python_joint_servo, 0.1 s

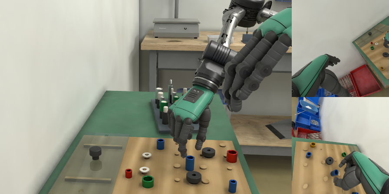R joints 128 34 -115 112 81 -42 42, 508 10 881, 0 -1 -100, 72 69 -1, 21, tips 15 22 124, 15 72 126, 6 43 74, -10 40 66, -22 39 59. L joints 107 79 -51 123 88 -99 41, 441 295 1095, 0 1 -100, -100 1 0, 96, tips 15 12 123, 21 -106 124, 4 -106 125, -13 -107 122, -28 -104 102. Torso joints 162. Base. Camera 603 702 1227, 1 -95 -31, -100 -1 1
right.servo_j([2.236, 0.589, -2.014, 1.959, 1.407, -0.737, 0.725])
right.gripper.move(0.021)
right.move_thumb(0.015, 0.022, 0.124)
right.move_index(0.015, 0.072, 0.126)
right.move_middle(0.006, 0.043, 0.074)
right.move_ring(-0.010, 0.040, 0.066)
right.move_little(-0.022, 0.039, 0.059)
left.servo_j([1.868, 1.371, -0.891, 2.138, 1.536, -1.721, 0.716])
left.gripper.move(0.096)
left.move_thumb(0.015, 0.012, 0.123)
left.move_index(0.021, -0.106, 0.124)
left.move_middle(0.004, -0.106, 0.125)
left.move_ring(-0.013, -0.107, 0.122)
left.move_little(-0.028, -0.104, 0.102)
torso.move(0.162)
base.move(0.000, 0.000, 0.000)

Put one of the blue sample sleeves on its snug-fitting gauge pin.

right.servo_j([2.231, 0.584, -2.015, 1.959, 1.396, -0.735, 0.736])
right.gripper.move(0.020)
right.move_index(0.015, 0.071, 0.126)
right.move_ring(-0.010, 0.040, 0.065)
left.servo_j([1.867, 1.372, -0.891, 2.139, 1.536, -1.721, 0.717])
